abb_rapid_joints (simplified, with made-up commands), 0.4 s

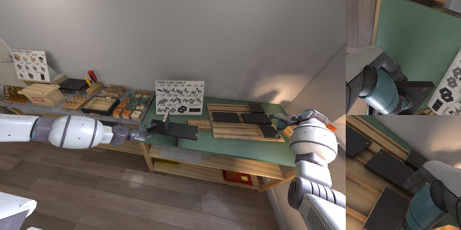R joints 46 29 13 57 35 -67 -35, 791 -622 79, 0 0 -100, 99 11 0, 117, tips 21 -11 153, 30 126 155, 6 127 154. L joints 86 66 -121 113 -21 -12 -86, 614 230 119, 74 -68 0, 1 0 100, 9, tips 23 -38 154, 32 -67 153, 5 -68 153. Torso joints 552. Base. Camera 130 14 755, 70 12 -71, 17 -99 0
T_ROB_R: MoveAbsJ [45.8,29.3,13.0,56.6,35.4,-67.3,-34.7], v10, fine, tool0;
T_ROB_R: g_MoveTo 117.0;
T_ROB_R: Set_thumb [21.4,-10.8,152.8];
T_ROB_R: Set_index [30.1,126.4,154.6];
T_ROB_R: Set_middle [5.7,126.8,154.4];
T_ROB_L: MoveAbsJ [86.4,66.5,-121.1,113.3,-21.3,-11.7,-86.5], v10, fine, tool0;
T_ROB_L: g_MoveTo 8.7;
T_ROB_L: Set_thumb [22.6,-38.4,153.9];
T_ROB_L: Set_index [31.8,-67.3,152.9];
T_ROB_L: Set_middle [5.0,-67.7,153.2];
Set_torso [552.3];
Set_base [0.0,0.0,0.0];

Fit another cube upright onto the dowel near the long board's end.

T_ROB_R: MoveAbsJ [46.2,29.2,12.9,54.7,35.3,-65.7,-35.2], v30, fine, tool0;
T_ROB_R: g_MoveTo 116.8;
T_ROB_R: Set_thumb [21.4,-10.5,152.7];
T_ROB_R: Set_index [30.1,125.7,154.6];
T_ROB_R: Set_middle [5.6,127.0,154.4];
T_ROB_L: MoveAbsJ [86.7,66.4,-121.4,113.3,-21.1,-11.9,-86.6], v10, fine, tool0;
T_ROB_L: g_MoveTo 0.0;
T_ROB_L: Set_thumb [24.5,-73.1,140.9];
T_ROB_L: Set_index [28.8,-47.3,142.9];
T_ROB_L: Set_middle [6.2,-57.8,148.3];
Set_base [0.0,-0.1,0.0];
